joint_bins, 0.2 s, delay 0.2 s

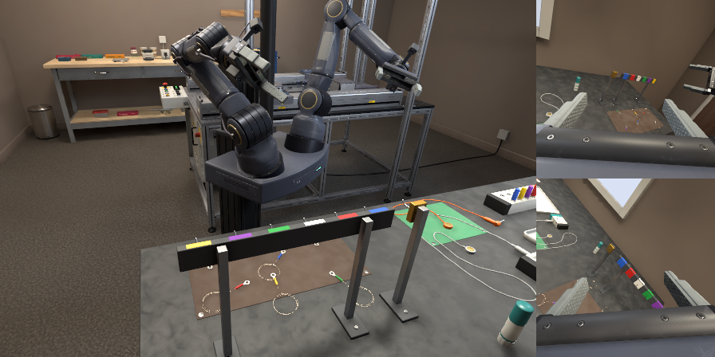R joints 16 -60 -9 130 6 34 102, 259 -360 398, 94 -15 -30, 10 -74 66, 110. L joints 2 1 -4 122 79 64 74, 401 74 356, 35 -94 -7, -88 -35 32, 110. Torso joints 523. Camera 671 -926 525, -53 72 -46, 80 60 2

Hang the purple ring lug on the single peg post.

119 153 129 126 104 136 93 255 128 128 128 128 128 128 128 255 128
